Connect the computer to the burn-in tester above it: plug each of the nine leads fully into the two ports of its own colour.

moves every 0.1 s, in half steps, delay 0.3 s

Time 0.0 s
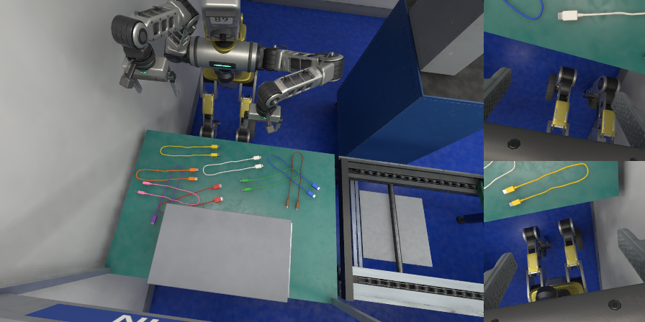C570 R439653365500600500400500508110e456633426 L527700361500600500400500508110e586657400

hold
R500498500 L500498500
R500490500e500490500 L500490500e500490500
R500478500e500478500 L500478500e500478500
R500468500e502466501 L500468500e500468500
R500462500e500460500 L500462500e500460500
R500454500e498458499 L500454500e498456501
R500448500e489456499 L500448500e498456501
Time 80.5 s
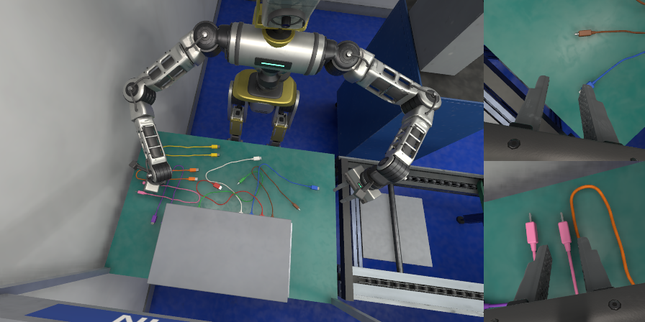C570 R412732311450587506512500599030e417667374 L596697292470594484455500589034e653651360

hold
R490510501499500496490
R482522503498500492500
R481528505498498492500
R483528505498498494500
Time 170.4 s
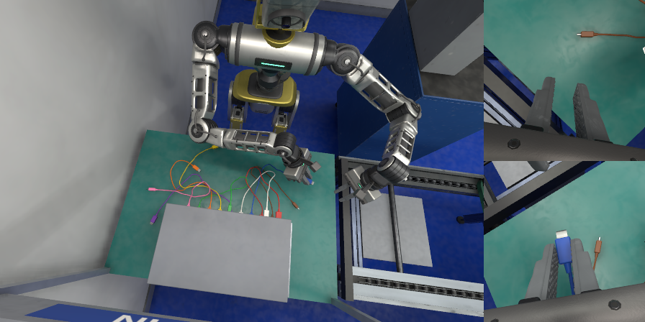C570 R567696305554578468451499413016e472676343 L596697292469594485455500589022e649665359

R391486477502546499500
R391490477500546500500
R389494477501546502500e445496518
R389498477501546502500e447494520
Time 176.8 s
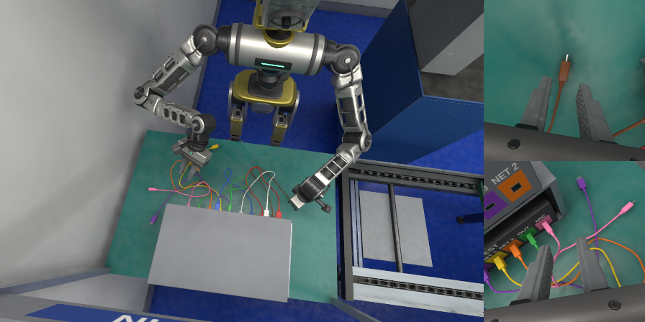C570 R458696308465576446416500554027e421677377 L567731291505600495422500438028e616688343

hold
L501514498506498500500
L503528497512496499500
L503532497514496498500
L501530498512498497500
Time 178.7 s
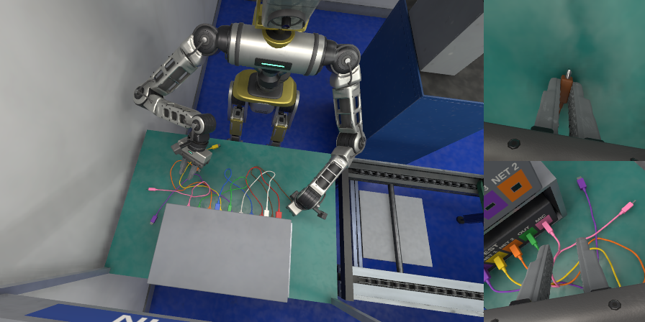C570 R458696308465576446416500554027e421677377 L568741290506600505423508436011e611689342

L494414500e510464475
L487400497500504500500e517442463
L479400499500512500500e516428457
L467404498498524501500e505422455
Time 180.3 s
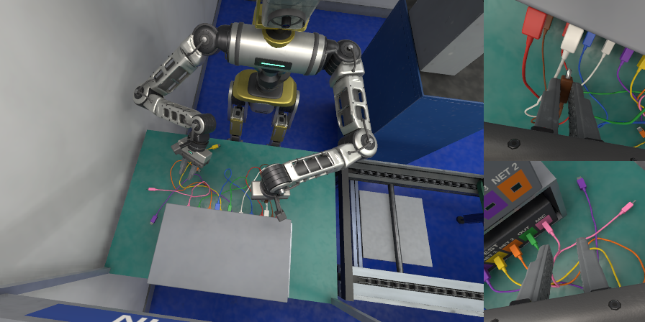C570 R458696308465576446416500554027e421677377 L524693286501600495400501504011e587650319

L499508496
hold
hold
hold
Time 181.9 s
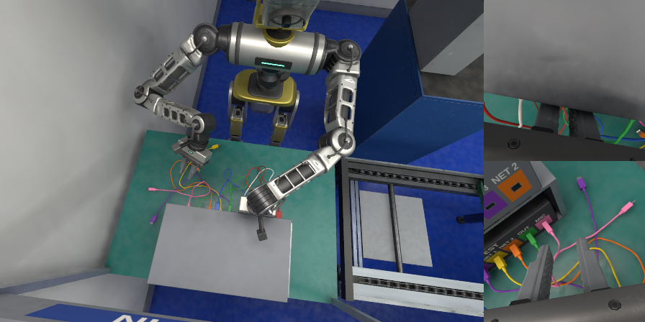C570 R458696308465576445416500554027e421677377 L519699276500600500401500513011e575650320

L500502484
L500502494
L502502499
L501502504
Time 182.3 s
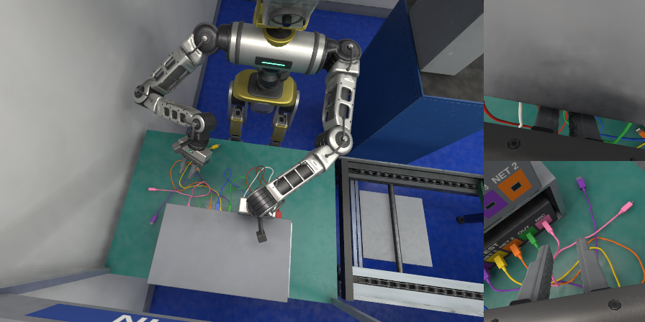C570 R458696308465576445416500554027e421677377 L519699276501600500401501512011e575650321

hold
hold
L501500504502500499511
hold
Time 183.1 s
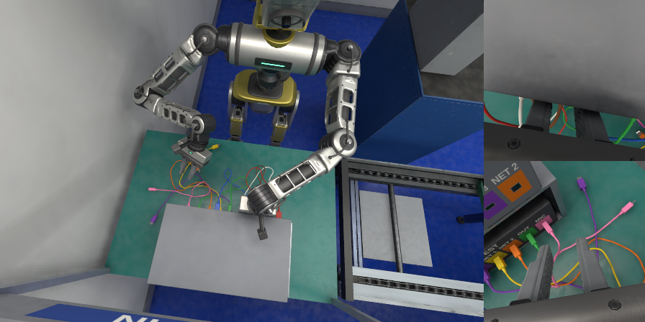C570 R457696308465576446416500554027e421677377 L519699277500600498401500512022e578651320

L557468551490534503500
L575482559486542504500
L587496558486546504500
L596506552487548507500
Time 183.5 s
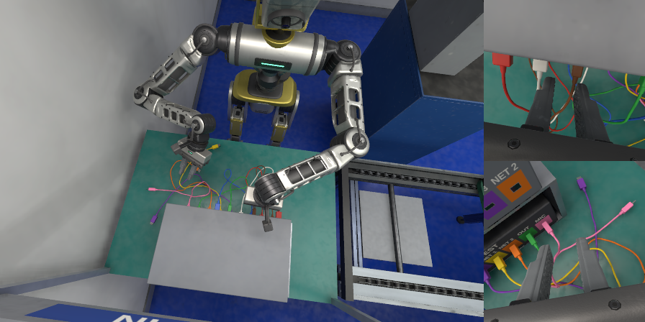C570 R457696308465576446416500554027e421677377 L527691284498600493403500525022e591648319

L598512545488550509500
L602516536488550509500
L604518525490548509500
L602520513490548511500
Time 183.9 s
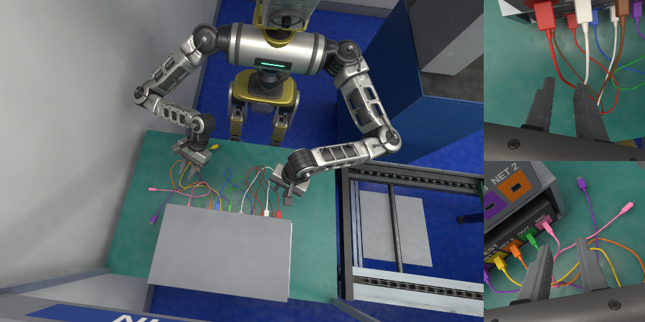C570 R457696308465576446416500554027e421677377 L547691295489598484418500557022e619652327

L599522499490546511500
L579518486494538510500
L554512476496528507500
L526506481497516505500e515492517
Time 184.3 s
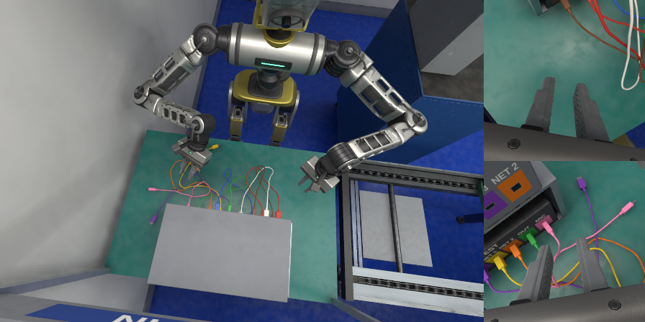C570 R458696308465576446416500554027e421677377 L569695298475595483443500582022e643653345

hold
L502500499
hold
hold
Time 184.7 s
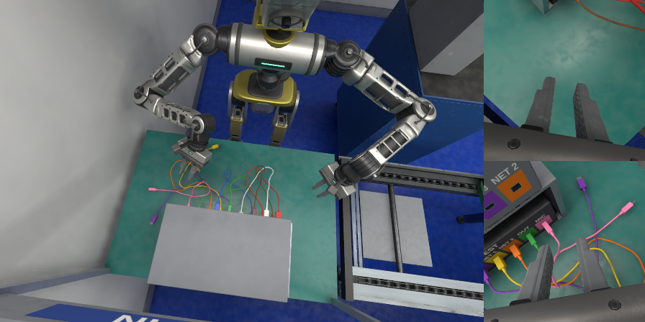C570 R457696308465576446416500554027e421677377 L576697295469594484455500589022e647652350

hold
R501504502502496501500
R502510506507492502500
R502514508513486503500e502508506
R503518512516482506500e504512507
R506524515518478508500e503512510
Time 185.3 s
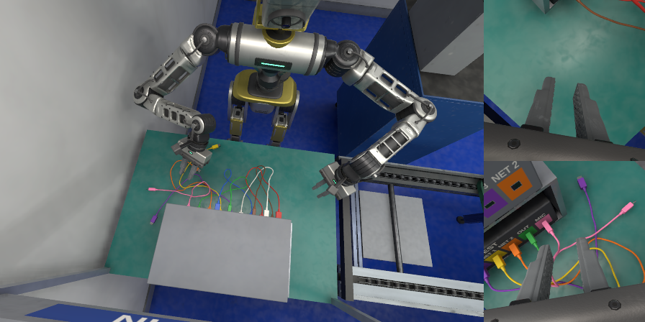C570 R458697308466577446414498551027e420677377 L576697295469594484454500589022e647652350

R506528517523472509500e503512512
R507532519527466508500e504514514
R508534523529462507500e502516516
R511538528529456507500e503518518
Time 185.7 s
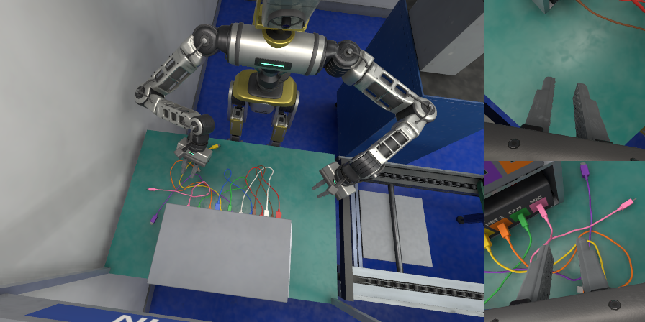C570 R459702311471583452407487535027e421679379 L576697295469594484454500589022e647652350

R512538530531452507500e503518520
R512538532530448505500e506518521
R513540536530444503500e504520524
R514540540529440499500e505520526
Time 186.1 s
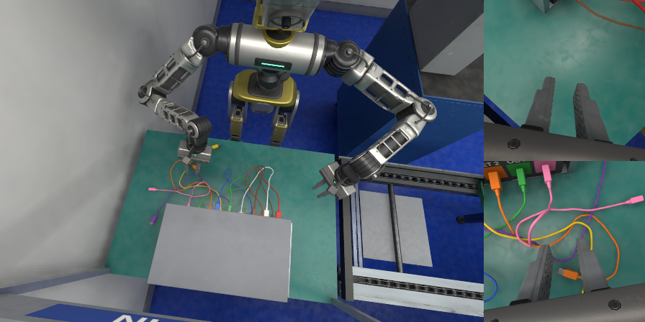C570 R461710317480591464402478500027e422683383 L576697295469594484454500589022e647652350

R514538540528438497500e505518528
R515536542526436495500e507516527
R515534544523436492500e506516530
R518532545520436489500e506516530
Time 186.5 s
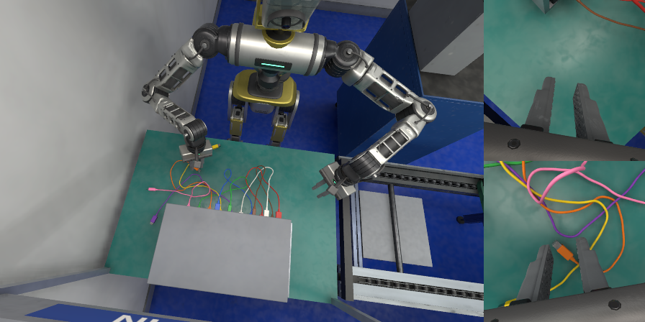C570 R464717324491597476410482460027e422686387 L576697295469594484454500589022e647652350

R518530545517434485500e506516530
R515526544514436484500e506514530
R515522542511438481500e506512530
R515520542507440480500e506510530
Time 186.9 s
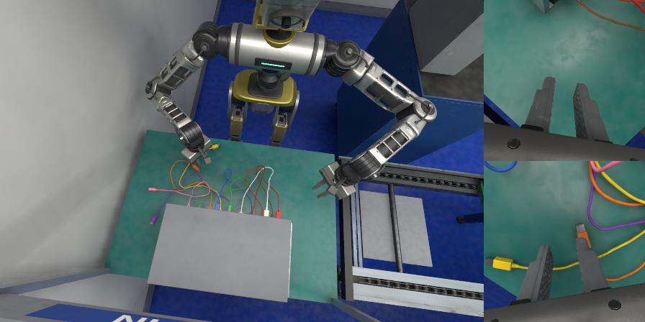C570 R467725333506599491439497421027e424690394 L576697295469594484454500589022e647652350

R514516540503444479500e506510530
R513512536501448479500e505510528
R513512534501452479500e507508525
R510510530499458480500e506506523
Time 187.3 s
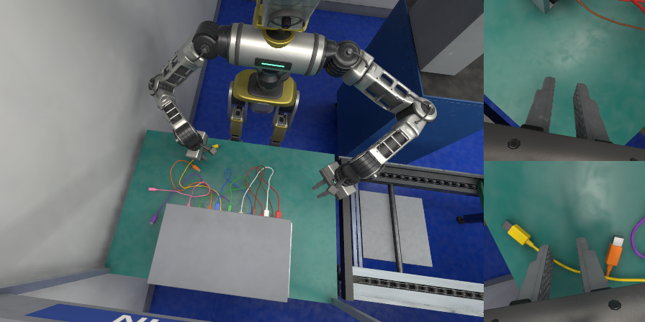C570 R471730344523597506486509401027e425693402 L576697295469594484454500589022e647652350

R509508527497462480500e504504524
R508504525495468481500e503504520
R507504521496472485500e503502518
R505502517496478486500e502502514
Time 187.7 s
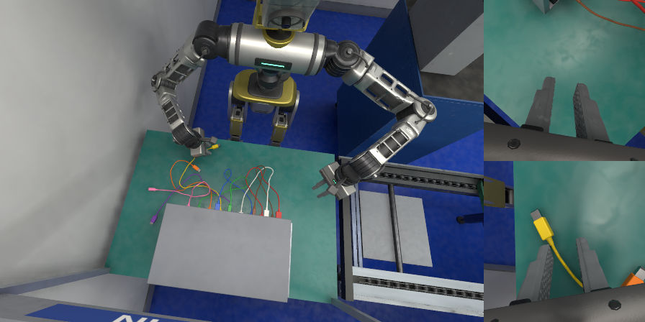C570 R473732350535593514520508402027e426694407 L576697295469594484454500589022e647652350

R503502512497482488500e501500510
R503502510498488492500e502502508
R502502506499492496500
hold
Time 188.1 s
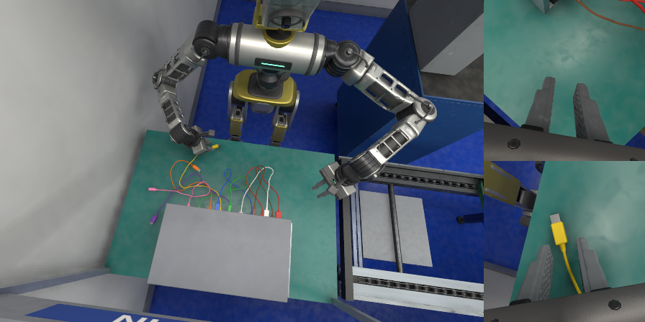C570 R475732354542589518537502407027e427695411 L576697295469594484454500589022e647652350

R500500500
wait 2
R505510503494504500504
R510522506489506499500
R513528509489506499500
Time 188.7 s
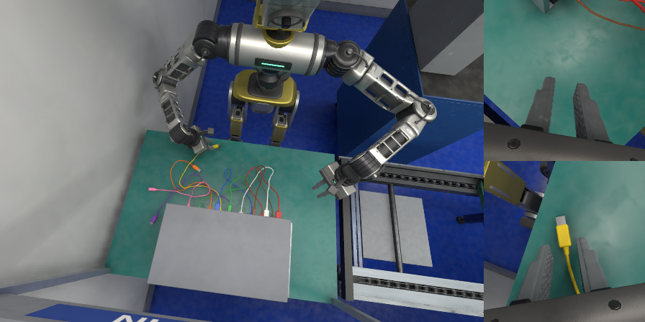C570 R475733355543588519541500409027e427695411 L576697295469594484454500589022e647652350

R514526507491504498500
R512522505496502499500
R507516502
R502508501
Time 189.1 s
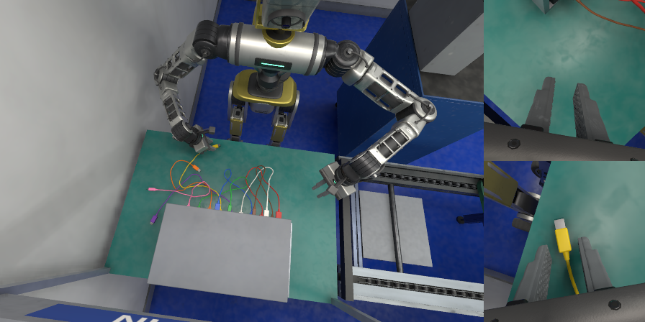C570 R477736356544589513538495407031e427695416 L576697295469594484454500589022e647652350

R502502499
hold
R500500500500500500469
hold
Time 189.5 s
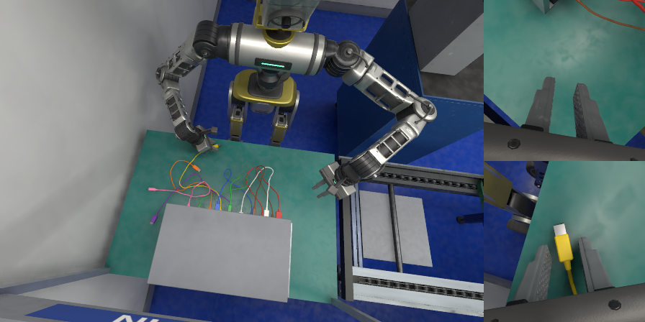C570 R478740357544589511537493407031e429696418 L576697295469594484454500589022e647652350

hold
hold
hold
hold
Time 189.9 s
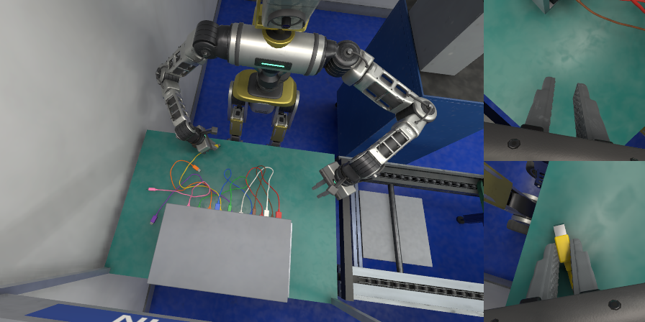C570 R478740357544589511537493407014e429696418 L576697295469594484454500589022e647652350

R502478501
R504454501500504500500
R513436495500516500500
R524426490502530499500e508510490
R533428477502542499500e517518479
R540436463502552499500e509510463
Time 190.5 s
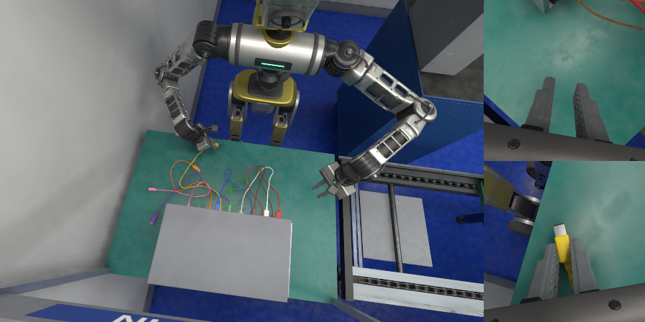C570 R479733357544589509534493406014e427695417 L576697295469594484454500589022e647652350

R543444450502556499500e514512449
R543450443501558498500e517514438
R542454438501558498500e521512429
R539458434501556498500e521506420
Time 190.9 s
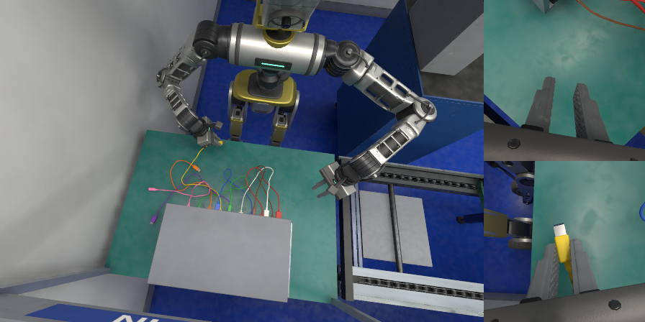C570 R486718351545589495502494400014e430698410 L576697295469594484454500589022e647652350

R536460431501556498500e522500416
R533464429501558498500e523492413
R531466428501558498500e523484413
R530470426501556498500e521472412
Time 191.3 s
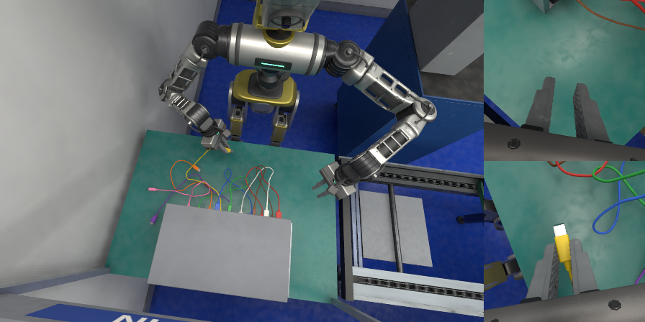C570 R495709337540589478460495408014e435699393 L576697295469594484454500589022e647652350

R529470427501556498500e525470413
R526472425499558498500e532468417
R524476424499558498500e543470425
R521478422499556496500e544466431
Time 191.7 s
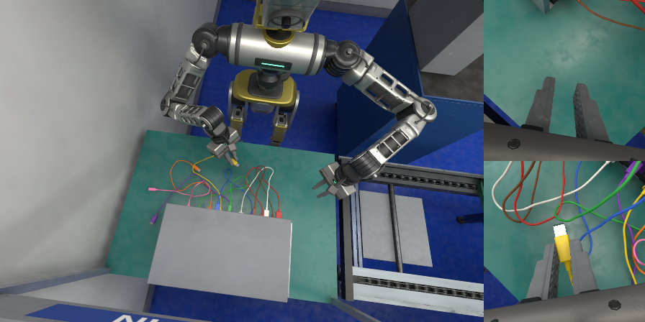C570 R502702321529589464426497433014e440694373 L576697295469594484454500589022e647652350

R519480421499556496500e549468436
R517484421499556498500
R513494424499554498500
R509502430499550498500
